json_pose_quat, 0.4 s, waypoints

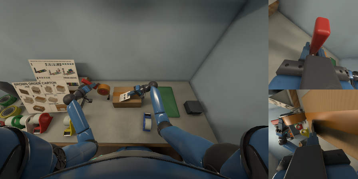R 559 44 162, 0 85 -53, 0 -53 -85, 0. L 602 352 231, 88 -26 -41, 5 -79 61, 26. Base. Head 0 52. Camera 106 0 814, 61 0 -79, 0 -100 0
{"right": {"position": [0.559, 0.044, 0.162], "rotation": [0.487, -0.873, 0.000, 0.001], "gripper": 0.000}, "left": {"position": [0.602, 0.352, 0.231], "rotation": [0.264, 0.818, 0.183, 0.476], "gripper": 0.026}, "base": [0.000, 0.000, 0.000], "head": [0.000, 0.909]}

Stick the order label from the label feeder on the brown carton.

{"right": {"position": [0.559, 0.028, 0.129], "rotation": [0.462, -0.887, 0.000, 0.001], "gripper": 0.014}, "left": {"position": [0.602, 0.352, 0.232], "rotation": [0.268, 0.817, 0.185, 0.476], "gripper": 0.000}}
